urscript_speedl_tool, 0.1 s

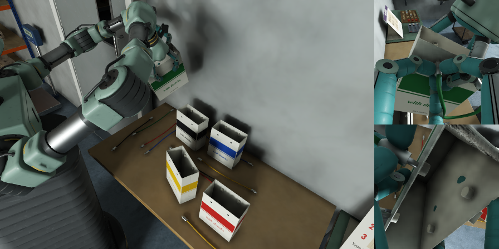R -60 461 799, 26 89 38, 59 17 -79, 67, tips 0 -46 146, 29 25 146, -32 23 145. L -69 409 846, 50 26 -83, -63 -55 -55, 6, tips 0 13 132, 8 -5 132, -9 -7 133. Base. Camera 1801, 4 68 73, 100 -6 0

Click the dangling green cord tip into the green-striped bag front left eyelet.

speedl(in_tool([0.000, 0.000, 0.000, 0.00, 0.00, 0.00]), a=5) # right
rq_move(163) # right
set_thumb([0.000, 0.000, 0.000]) # right
set_index([0.000, 0.000, 0.000]) # right
set_middle([0.000, 0.000, 0.000]) # right
speedl(in_tool([0.000, 0.000, 0.000, 0.00, 0.00, 0.00]), a=5) # left
rq_move(240) # left
set_thumb([0.000, 0.000, 0.000]) # left
set_index([0.000, 0.000, 0.000]) # left
set_middle([0.000, 0.000, 0.000]) # left
set_base([0.000, 0.000, 0.00])
